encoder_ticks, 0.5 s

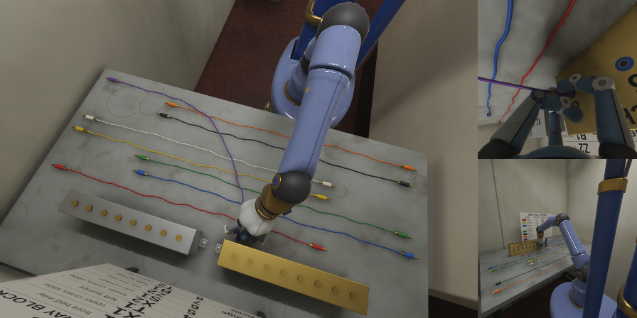R joints 4 32 2 83 -25 41 9, 683 -90 45, 42 -28 -86, 91 13 40, 19, tips 0 27 99, 11 1 128, -14 1 130. Torso joints 397. Base. Camera 706 -96 676, -34 -9 -94, -30 95 2
2088,2411,2069,2991,1767,2517,2153,19,0,27,99,11,1,128,-14,1,130,397,0,0,2048

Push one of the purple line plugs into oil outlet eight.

2088,2414,2070,2985,1767,2520,2152,26,0,27,99,14,8,136,-15,9,137,397,0,0,2048
